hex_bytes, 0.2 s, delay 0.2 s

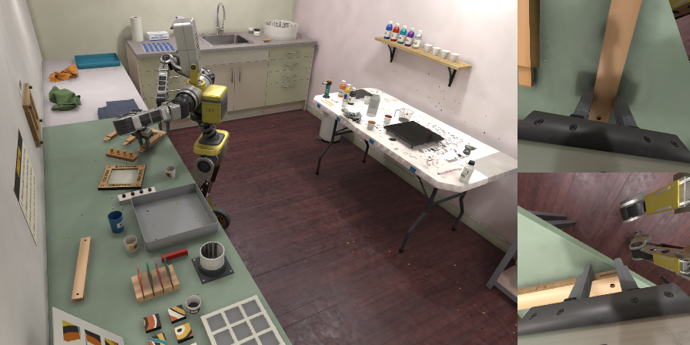R -531 1081 2012, 0 100 0, 95 0 -31, 40. L -592 1068 1790, 4 99 13, 95 0 -33, 35. Base. Camera 1097, 3 56 83, 100 -6 0

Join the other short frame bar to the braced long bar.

800800800800800800A227F9805814800800800C63800800800
